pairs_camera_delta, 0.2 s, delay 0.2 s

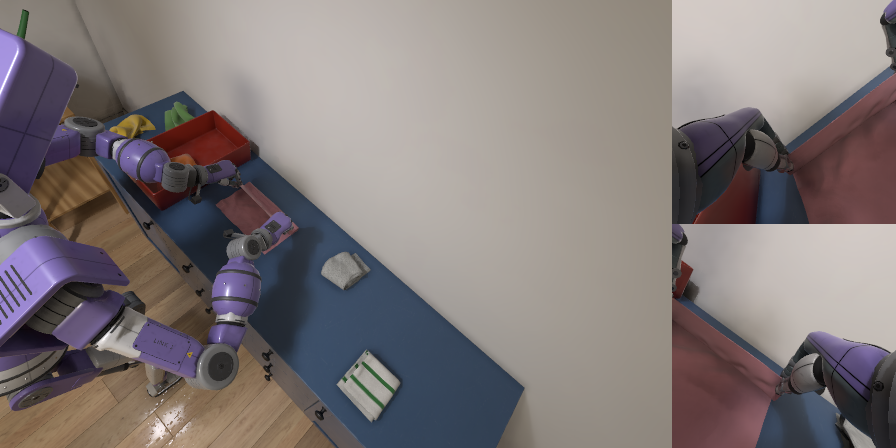R -172 13 1081, 11 19 98, 59 -80 9, 0, tips 14 41 126, 16 54 126, 7 45 63, -10 43 56. L -339 -140 1143, 20 27 94, -77 64 -2, 0, tips 15 -40 126, 17 -53 126, 7 -45 63, -10 -43 56. Base. Camera 1000, 16 -53 -83

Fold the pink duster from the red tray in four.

R: position x=-18 y=+18 z=-2 rotation rx=+2.3 ry=+1.6 rz=-0.6 grip=+1 thumb thumb_x=+4 thumb_y=+27 thumb_z=-11 index index_x=+5 index_y=-27 index_z=-12 middle middle_x=+0 middle_y=+0 middle_z=+0 ring ring_x=+0 ring_y=-1 ring_z=+1 | L: position x=-17 y=+17 z=-2 rotation rx=+1.7 ry=+2.5 rz=-1.3 thumb thumb_x=+2 thumb_y=-28 thumb_z=-11 index index_x=+4 index_y=+26 index_z=-12 middle middle_x=+0 middle_y=+0 middle_z=+0 ring ring_x=+0 ring_y=+1 ring_z=+1 | base forward=+0 left=+0 turn_left=+0.0
